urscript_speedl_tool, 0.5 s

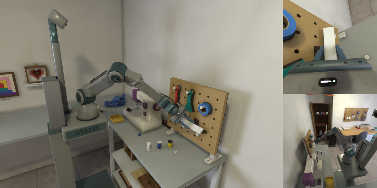R 320 501 906, 77 59 -25, -64 67 -38, 39. Base. Camera 722, 0 31 95, 100 -1 0

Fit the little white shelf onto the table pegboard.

speedl(in_tool([-0.023, 0.008, 0.030, 0.00, 0.00, 0.00]), a=5)
rq_move(167)
set_base([0.000, 0.000, -0.002])
